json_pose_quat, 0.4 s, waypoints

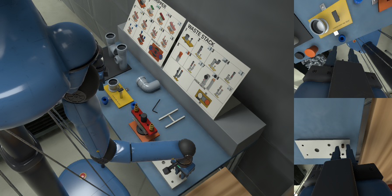R 346 -417 52, 0 0 -100, 1 -100 0, 22. L 368 173 161, 0 0 -100, -71 -71 0, 39. Base. Camera -120 -689 1204, 44 47 -77, 72 -69 0
{"right": {"position": [0.346, -0.417, 0.052], "rotation": [0.002, 1.000, 0.003, 0.000], "gripper": 0.022}, "left": {"position": [0.368, 0.173, 0.161], "rotation": [0.001, 0.924, -0.382, 0.001], "gripper": 0.039}, "base": [0.000, 0.000, 0.000]}

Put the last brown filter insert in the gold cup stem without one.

{"right": {"position": [0.347, -0.417, 0.033], "rotation": [0.001, 1.000, 0.004, 0.000]}}
